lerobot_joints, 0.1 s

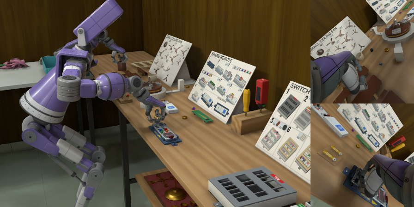R joints 115 94 -88 125 63 -52 22, 460 -376 33, 5 -18 -98, 97 26 0, 1, tips 18 34 106, 19 56 108, 7 44 64, -10 43 56. L joints 146 129 -85 133 96 -78 -1, 291 438 128, 0 0 -100, -100 9 0, 7, tips 17 -31 106, 18 -63 108, 6 -43 74, -10 -41 66. Torso joints 294. Base. Camera 328 -1964 696, 7 94 -34, 100 -9 -3
{"right_j1.pos": 115.2, "right_j2.pos": 94.2, "right_j3.pos": -87.6, "right_j4.pos": 125.3, "right_j5.pos": 63.2, "right_j6.pos": -52.0, "right_j7.pos": 21.9, "right_grip.pos": 1, "right_thumb_x.pos": 17.7, "right_thumb_y.pos": 34.0, "right_thumb_z.pos": 106.3, "right_index_x.pos": 19.1, "right_index_y.pos": 56.4, "right_index_z.pos": 108.5, "right_middle_x.pos": 6.7, "right_middle_y.pos": 44.3, "right_middle_z.pos": 63.6, "right_ring_x.pos": -9.8, "right_ring_y.pos": 42.5, "right_ring_z.pos": 55.8, "left_j1.pos": 146.3, "left_j2.pos": 128.9, "left_j3.pos": -85.5, "left_j4.pos": 132.6, "left_j5.pos": 95.5, "left_j6.pos": -77.6, "left_j7.pos": -1.0, "left_grip.pos": 7, "left_thumb_x.pos": 17.2, "left_thumb_y.pos": -31.1, "left_thumb_z.pos": 106.2, "left_index_x.pos": 17.6, "left_index_y.pos": -63.0, "left_index_z.pos": 108.1, "left_middle_x.pos": 6.4, "left_middle_y.pos": -43.2, "left_middle_z.pos": 74.4, "left_ring_x.pos": -10.0, "left_ring_y.pos": -40.6, "left_ring_z.pos": 65.6, "t1.pos": 294.3, "forward.pos": 0.0, "left.pos": 0.0, "turn_left.pos": 0.0}

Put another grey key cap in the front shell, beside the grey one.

{"right_j1.pos": 115.0, "right_j2.pos": 94.5, "right_j3.pos": -87.7, "right_j4.pos": 125.2, "right_j5.pos": 63.2, "right_j6.pos": -51.6, "right_j7.pos": 21.8, "right_grip.pos": 0, "right_thumb_x.pos": 18.0, "right_thumb_y.pos": 40.5, "right_thumb_z.pos": 103.1, "right_index_x.pos": 20.1, "right_index_y.pos": 48.4, "right_index_z.pos": 103.9, "right_middle_x.pos": 6.7, "right_middle_y.pos": 44.3, "right_middle_z.pos": 63.5, "right_ring_x.pos": -9.7, "right_ring_y.pos": 42.1, "right_ring_z.pos": 56.5, "left_j1.pos": 146.3, "left_j2.pos": 128.9, "left_j3.pos": -85.5, "left_j4.pos": 132.6, "left_j5.pos": 95.5, "left_j6.pos": -77.6, "left_j7.pos": -1.0, "left_grip.pos": 7, "left_thumb_x.pos": 17.1, "left_thumb_y.pos": -30.5, "left_thumb_z.pos": 106.9, "left_index_x.pos": 17.3, "left_index_y.pos": -62.8, "left_index_z.pos": 108.1, "left_middle_x.pos": 6.4, "left_middle_y.pos": -43.4, "left_middle_z.pos": 74.6, "left_ring_x.pos": -10.0, "left_ring_y.pos": -40.6, "left_ring_z.pos": 65.7, "t1.pos": 294.3, "forward.pos": 0.0, "left.pos": 0.0, "turn_left.pos": 0.0}
